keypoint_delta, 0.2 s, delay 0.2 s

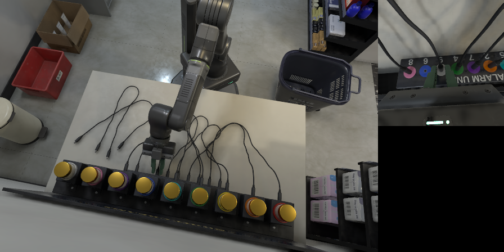R -112 832 130, -12 71 -69, 98 0 -17, 18. Base. Camera 882, 1 94 35, 100 -1 0

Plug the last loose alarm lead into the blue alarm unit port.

R499491507496499499505499497 B500500500
